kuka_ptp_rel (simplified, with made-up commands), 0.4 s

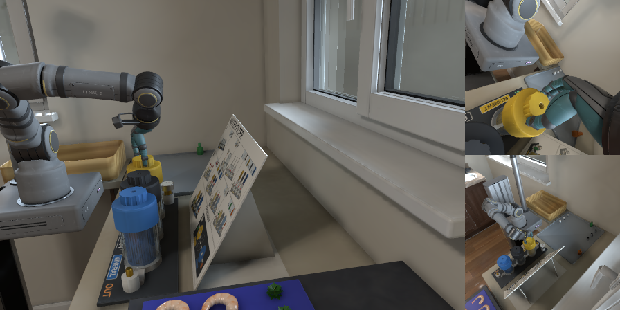R joints -91 -47 -96 98 -12 92 -110, 360 -109 181, 0 0 -100, -34 94 0, 46, tips 13 10 105, 18 68 105, 3 68 105. Torso joints 502. Base. Camera 484 -1009 449, 12 95 -29, 99 -14 -5

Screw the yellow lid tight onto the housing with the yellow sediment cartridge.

PTP_REL {A1 31.78, A2 13.09, A3 16.13, A4 19.25, A5 15.36, A6 -29.22, A7 24.29}
GRIP(31.1)
